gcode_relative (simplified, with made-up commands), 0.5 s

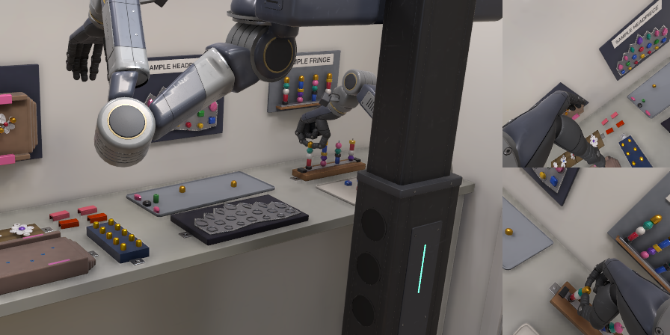R 454 -243 900, 5 2 -100, 97 23 5, 3, tips 17 33 106, 18 58 108, 7 43 70, -10 40 62, -21 40 55. L 354 401 1149, 0 0 -100, -100 0 0, 96, tips 15 12 123, 21 -106 124, 4 -106 125, -13 -107 122, -28 -104 102. Base. Camera -941 947 1434, 77 -55 -31, -57 -82 6

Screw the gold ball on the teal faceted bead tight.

T1 G91 G1 X-3.5 Y-1.6 Z-1.6 A-0.3 B0.1 C-50.6 S0.0
T1 M100 (middle) 0.0 0.2 -3.2
T1 M100 (ring) 0.2 1.0 -3.8
T1 M100 (little) -0.6 -0.2 -1.4
T2 G91 G1 X0.4 Y0.5 Z-0.3
